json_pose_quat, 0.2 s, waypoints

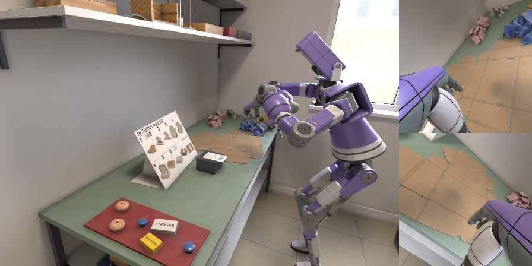R 347 -64 902, -11 -8 -99, 97 -24 -9, 72, tips 15 -12 123, 16 106 124, 6 43 74, -10 40 66. L 488 117 1032, 0 0 -100, -70 71 0, 72, tips 15 12 123, 15 -106 124, 6 -44 75, -10 -40 66. Base. Camera 488 1399 1410, 22 -92 -34, -97 -24 2
{"right": {"position": [0.347, -0.064, 0.902], "rotation": [0.002, -0.784, -0.617, 0.066], "gripper": 0.072, "thumb": [0.015, -0.012, 0.123], "index": [0.016, 0.106, 0.124], "middle": [0.006, 0.043, 0.074], "ring": [-0.010, 0.040, 0.066]}, "left": {"position": [0.488, 0.117, 1.032], "rotation": [0.002, 0.378, -0.926, 0.000], "gripper": 0.072, "thumb": [0.015, 0.012, 0.123], "index": [0.015, -0.106, 0.124], "middle": [0.006, -0.044, 0.075], "ring": [-0.010, -0.040, 0.066]}, "base": [0.000, 0.000, 0.000]}

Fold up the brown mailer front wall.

{"right": {"position": [0.345, -0.065, 0.896], "rotation": [-0.001, -0.787, -0.613, 0.065], "index": [0.015, 0.106, 0.124]}, "left": {"position": [0.493, 0.083, 1.005], "rotation": [0.000, 0.309, -0.951, 0.000], "index": [0.016, -0.106, 0.124]}}
